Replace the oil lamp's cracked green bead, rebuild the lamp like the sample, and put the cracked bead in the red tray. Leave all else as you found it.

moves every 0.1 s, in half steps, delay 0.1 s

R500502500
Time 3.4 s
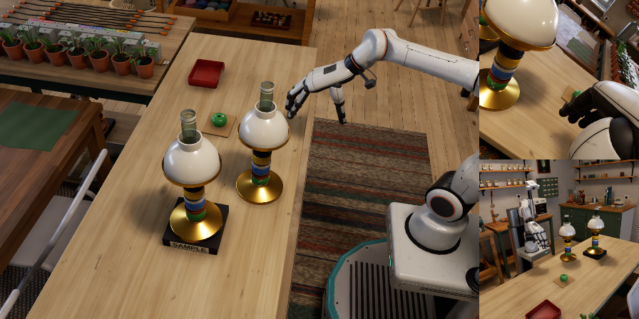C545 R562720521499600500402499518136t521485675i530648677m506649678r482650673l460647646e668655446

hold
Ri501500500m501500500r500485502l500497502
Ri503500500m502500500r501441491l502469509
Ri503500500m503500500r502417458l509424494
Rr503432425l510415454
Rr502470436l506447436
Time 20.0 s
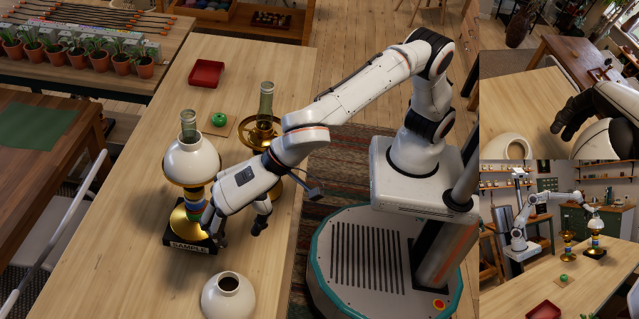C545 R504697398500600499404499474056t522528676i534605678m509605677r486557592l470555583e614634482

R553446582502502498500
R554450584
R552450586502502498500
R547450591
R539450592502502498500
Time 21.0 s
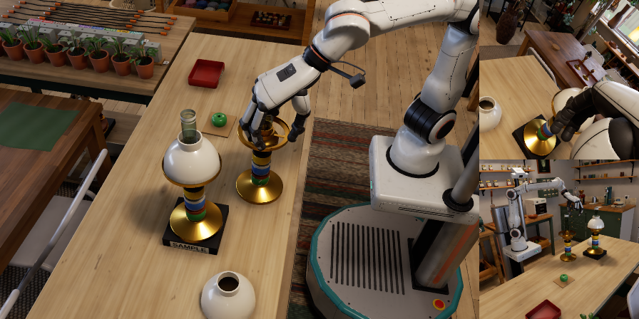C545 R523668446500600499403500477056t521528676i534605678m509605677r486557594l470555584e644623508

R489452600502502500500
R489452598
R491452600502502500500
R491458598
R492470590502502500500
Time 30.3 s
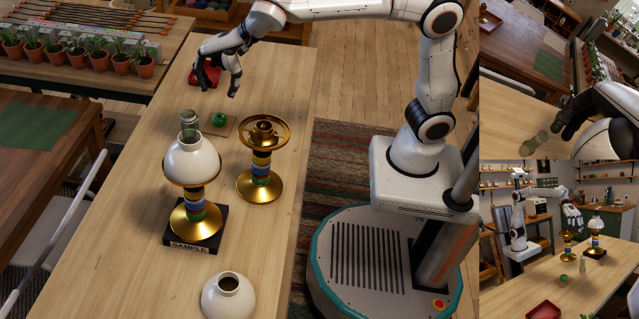C545 R489683505499600500415499553058t521527677i534606678m509606678r486557594l470556585e623627506

R539492473501536496500
R539494473499536496500
R539498473500536498500
R541500472502536498500
R542500470501536496500
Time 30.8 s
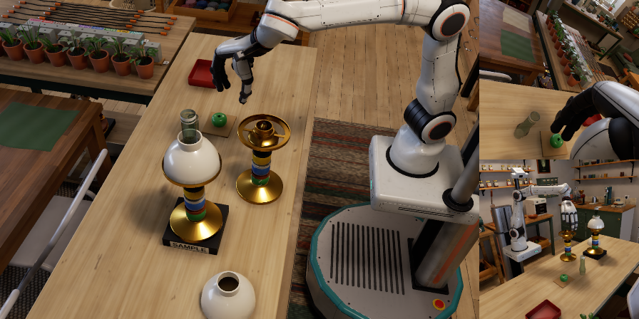C545 R499681498498600500438499579058t521527677i534606678m509606678r486557594l470556585e624627503

R542502468499536496500
R544504468499536496500
R544504470499536496500
R542504470499536496500
R542504470499536496500
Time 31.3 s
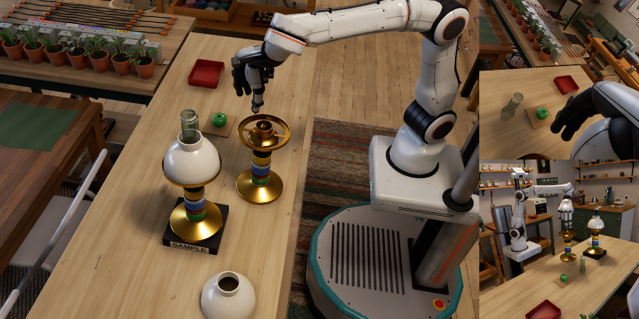C545 R510681489499600500469500595058t521527677i534606678m509606678r486557594l470556585e621628499

R542506468499536496500
R539512473499534496500
R532520480499528496500
R520534487499516496500
R511544494
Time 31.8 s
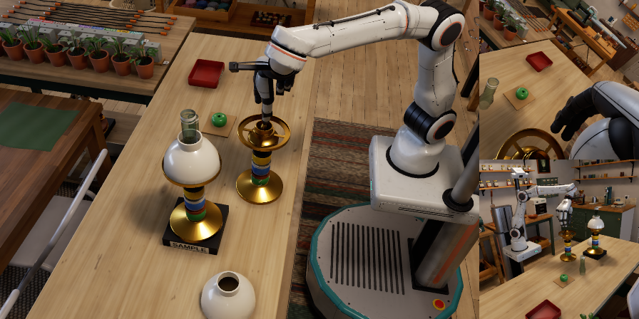C545 R519684483499600500496500600058t521527677i534606678m509606678r486557594l470556585e618629496

R506532499500500498500
hold
hold
hold
R500520502t500502500i500498500m500498500
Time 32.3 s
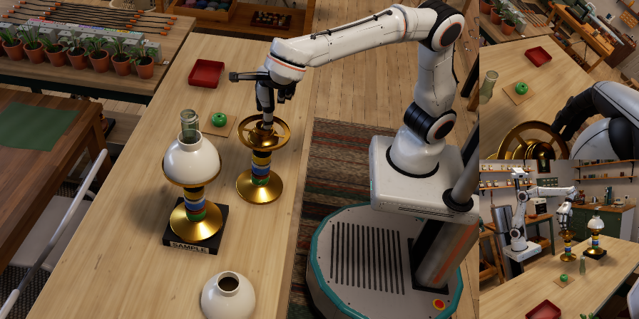C545 R519688482500600500496500600058t521527677i534606678m509606678r486557594l470556585e618629495

R500536500t501504500m500499500r500500499l501500499
R500540500t500501500m500499500r500500499l501500500
R502532502t500504499i500499500m500499500
R503518504t500502500i500498500r500500501
R502506502t500504500i500495500m500496500
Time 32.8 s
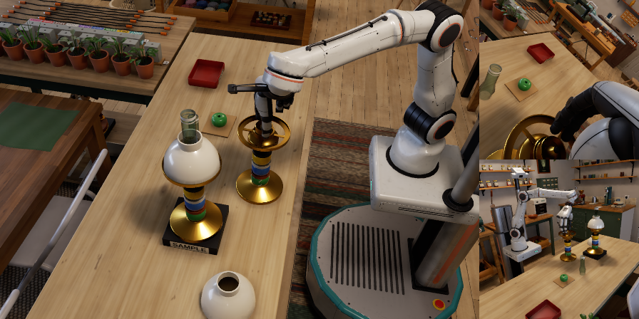C545 R519697482500600500496500600051t521531676i534604678m509604678r486557594l470556584e618629495

Rt500503500m500496500
Rt500504500i500495500m500496500
Rt500504500i500495500m500496500
R502500502500498500500t500499500i500501500m500496500
Rt500501500i500499500m501500500
Rt500508498i499496499m500498499r500500498l500500498
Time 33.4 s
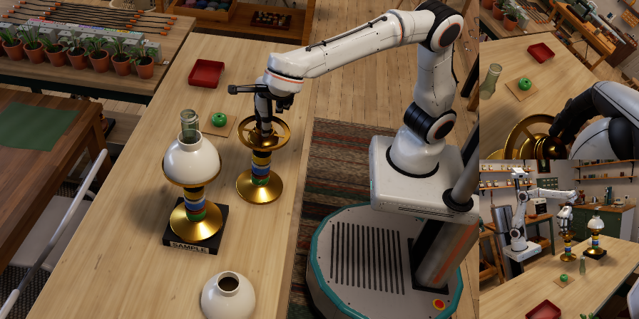C545 R519696482500600500496500600044t521533677i534600678m509599678r486557594l470556585e618629495

Rt501515497i499492498m500495498r500500496l500500496
Rt501517496i499490498m499492498r500500496l501500496
R503500504500494500500r500500496l501501496
R503500504500462500500t501516496r500500496l501501496
R504500503500426500500r500500496
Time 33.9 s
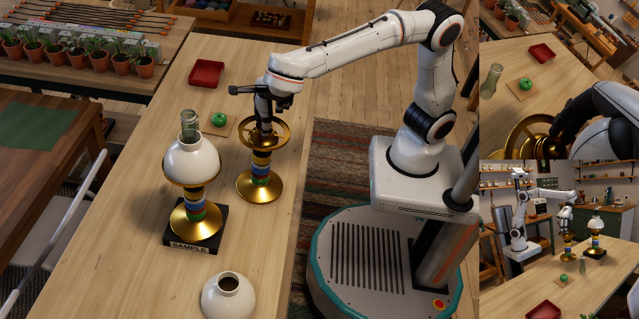C545 R519697482501600500490500600041t522536676i534598678m508598677r486557589l470556579e621628497

R504500503498408500500r500501496l500501497
R504500503498404500500r500501496l500501497
R503500504496406503500
R503502504496404503500r499501496l500501497
R503502504496416503500
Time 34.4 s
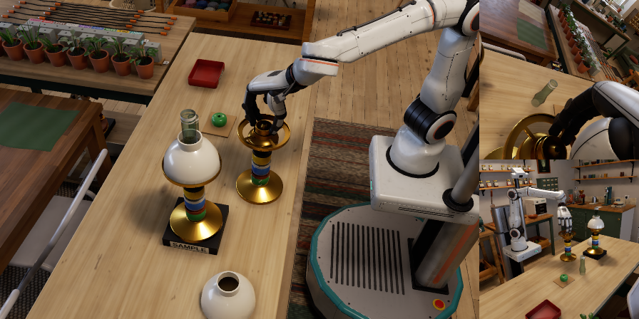C545 R519696482502600501418501557041t522536676i534598678m508597677r486557583l470558575e645623509

R503502504496430503500
R503502504496440503500r500502499l500501499
R503502504498446502500
R503502504498448500500
R503502504496448501500r499502499
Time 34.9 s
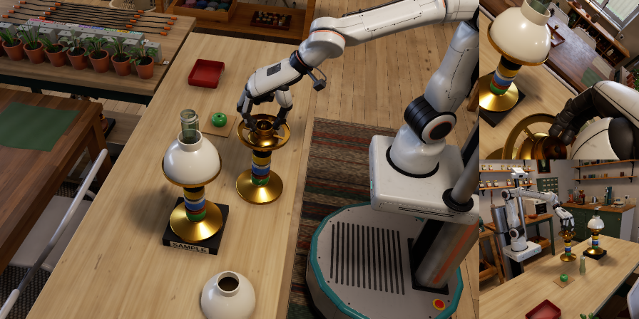C545 R519696483500600501400500498041t522536676i534598678m508598677r486559580l469559572e652624510

R500502502496450501500
R500502502498450498500
R500500502498448498500
R500500502498446500500
R500500502498444500500
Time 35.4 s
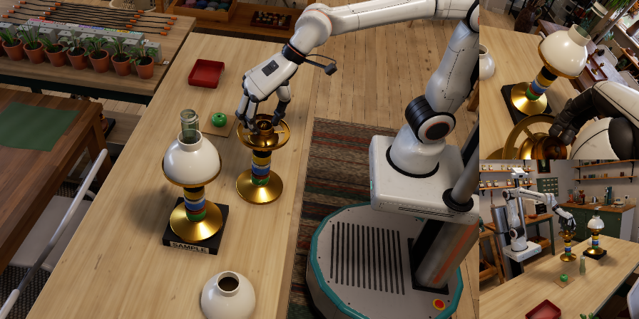C545 R519696483500600501413500451041t522536676i534598678m508598678r485561580l469560572e647623509

R500500502498442498500
R500500502497436496500
R500500500497430496500
R500500500498424498500t499516497
R500500500498418498500
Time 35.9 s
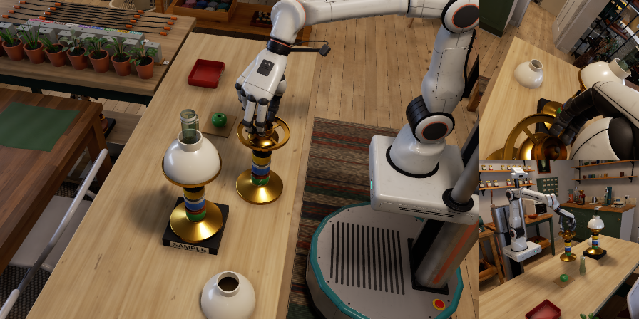C545 R519696483499600501457501410041t522536676i534598678m508597678r485561580l469560572e629625510

R500498500497414496500
R498498500497416496500
R498500498499418496500
R500498498499440496500t500507498i499496499m500497499
R500498498499472496500t500499500i499500500m500501500
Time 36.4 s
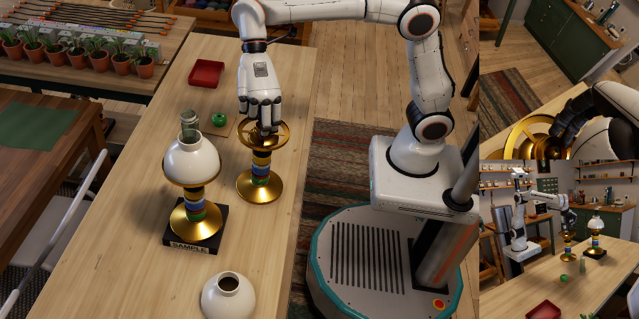C545 R518696483498600500532501405041t521536677i534598678m508598678r485561580l469560572e606633510

Ri500501500
R502500500t499499500i500501500m500502500
Rt499498500i500502500m500502500
R502500500500502498500t499497500i500503500m500504500
Rt499495500i500504500r500497504l500500503
